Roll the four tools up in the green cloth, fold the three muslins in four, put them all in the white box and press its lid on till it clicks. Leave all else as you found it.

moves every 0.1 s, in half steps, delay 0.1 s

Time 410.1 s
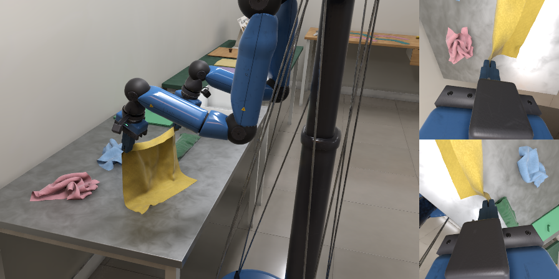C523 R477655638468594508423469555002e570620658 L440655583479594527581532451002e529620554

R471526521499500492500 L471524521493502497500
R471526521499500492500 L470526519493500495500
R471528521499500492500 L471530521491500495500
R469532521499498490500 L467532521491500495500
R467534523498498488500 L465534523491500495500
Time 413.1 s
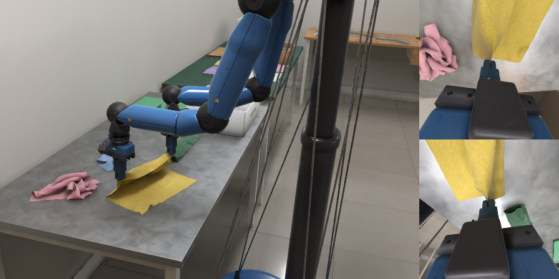C523 R473684643500600501418499557002e552619654 L434684588499600500582501443002e509616562

R527524480 L527524480
R527526480 L527526480
R529528479 L529528478
R531530479 L531530477
R531532479 L531530479
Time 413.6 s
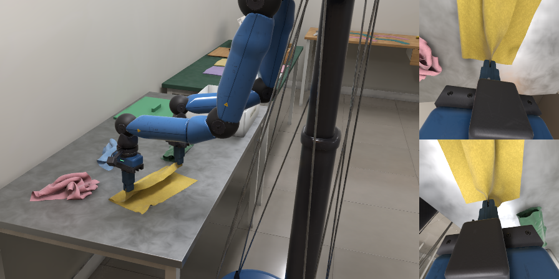C523 R481692638500600501418500557002e557620655 L442692582500600500582500443002e517618559

R529530479 L529530479
R524524482 L522524483
R516516487 L515516490
R507508495 L509508495
R502502500
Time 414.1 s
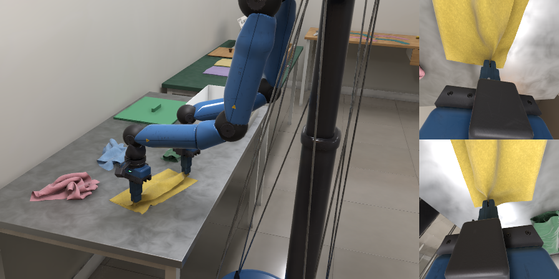C523 R488699633500600501418500557002e561620655 L448698578500600500582500443002e523619557

L500500500
hold
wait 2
R504506497 L504506497
R507512493 L509514495
R511518490 L513518492
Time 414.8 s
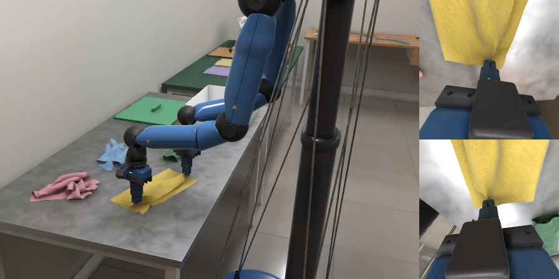C523 R488700633500600500418500557002e562620655 L449700578500600500582500443002e523619557

R513518490 L513518490500500498500
R511516492498500500500 L511516492
R507512495498500500518 L507512495500500500518
R506506497 L506506497
L504502497
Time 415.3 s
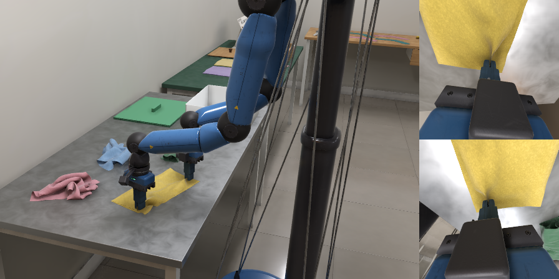C523 R491704631500600500418500557002e562620655 L452704576500600500582500443002e525620556

hold
R500500500 L500500500
hold
hold
R500500500
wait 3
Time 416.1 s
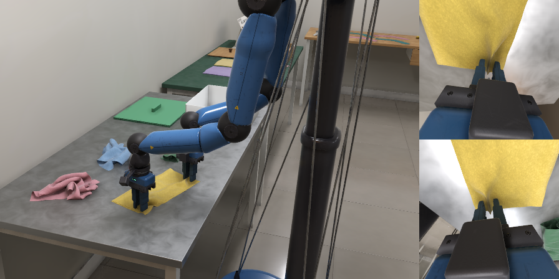C523 R491704631500600500418500557020e563620655 L452704576500600500582500443020e525620556

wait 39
R500500500500500500520 L500500500500500500520
hold
hold
hold
hold
hold
hold
hold
hold
R502498500 L502498500
hold
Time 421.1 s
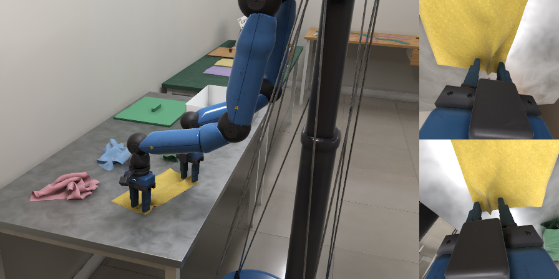C523 R491704631500600500418500557040e563620655 L452704576500600500582500443040e525620556

hold
hold
R498484500 L498484500
R498468500 L498468500
R496456503 L498456502
